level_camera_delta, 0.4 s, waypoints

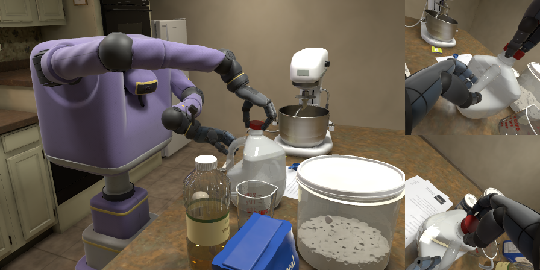R 149 291 957, 1 100 1, 89 0 -47, 33, tips 11 12 105, 26 61 106, 7 61 107. L 68 380 987, 52 50 -69, -73 -16 -67, 20, tips 17 -23 105, 26 -59 106, 7 -59 106. Camera 1451, -1 32 95, 100 3 0

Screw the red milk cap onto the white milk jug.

R500509501500592500485t509524496i500483494m500491497 L501500500500500500485t502482494i500514495m500508498
